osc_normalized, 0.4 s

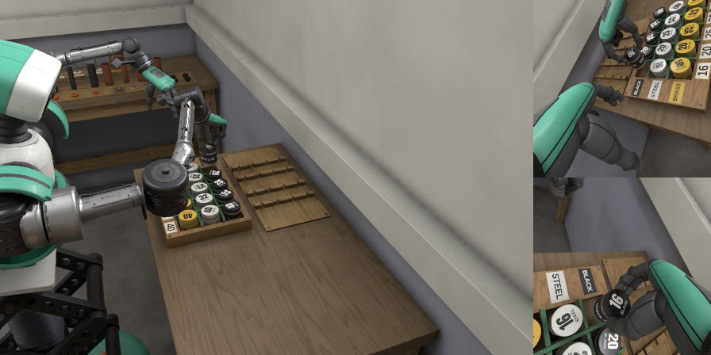R 527 200 986, -1 0 -100, 70 71 -1, 39, tips 15 18 125, 24 73 126, 6 72 125, -10 42 56, -22 42 51. L 426 392 1040, -2 0 -100, -71 70 1, 93, tips 15 7 124, 24 -101 126, 7 -101 125, -10 -40 66, -21 -39 60. Base. Camera 280 -1004 1642, 29 80 -54, 94 -34 -1

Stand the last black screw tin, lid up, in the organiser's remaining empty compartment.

[-0.006, 0.011, -0.004, 0.000, 0.000, 0.000, 0.49, 0.000, 0.000, 0.000, 0.000, 0.000, 0.000, 0.000, 0.000, 0.000, 0.000, 0.000, 0.000, 0.000, 0.000, 0.000, 0.000, 0.000, 0.000, 0.000, 0.000, 0.000, -0.94, 0.000, 0.000, 0.000, 0.000, 0.000, 0.000, 0.000, 0.000, 0.000, 0.000, 0.000, 0.000, 0.000, 0.000, 0.000, 0.000, 0.000, 0.000]
